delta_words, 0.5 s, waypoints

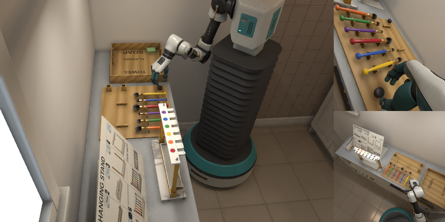R 17 951 1266, 1 100 0, -75 1 -66, 35, tips 15 22 125, 24 72 125, 6 72 125, -10 40 66, -21 39 60. Base. Camera 1016, 4 68 73, 100 -6 0

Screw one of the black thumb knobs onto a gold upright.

R down 39 near 2 ccw 1 close 1t500500500i500500501m500500500l500500500 B500500500
